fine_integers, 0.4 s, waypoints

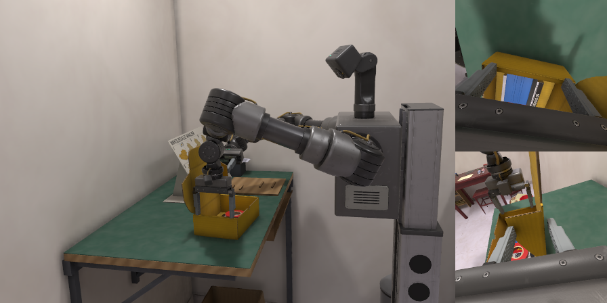R 555 -89 178, 9 95 -31, 100 -9 0, 53. L 512 132 86, 0 0 -100, 99 -10 0, 110. Base. Camera 97 1395 553, 27 -94 -20, -96 -27 -4
55514,-8944,17760,-15192,-13829,-10998,5323,51196,13231,8583,-23310,-21033,-44,10970,0,0,0

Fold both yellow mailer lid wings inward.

56880,-6726,17589,-15165,-13857,-10995,698,51287,13193,7569,-23240,-21117,10,11000,-5,0,2
